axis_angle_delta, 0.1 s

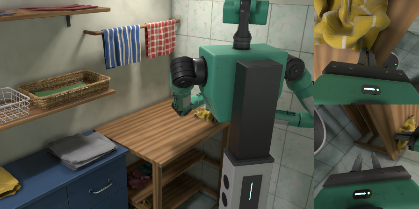R 358 -151 51, 57 11 -81, 80 14 58, 28. L 593 -106 13, 3 3 -100, -68 -73 -4, 7. Base. Camera -1172 568 894, 91 -15 -38, -16 -99 0

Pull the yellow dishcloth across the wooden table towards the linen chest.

right position: 0.0 0.0 0.0
left position: -0.1 0.1 0.1; rotation: -0.03 1.00 0.04 0.3; gripper: 0.8
base: 0.0 0.0 0.0
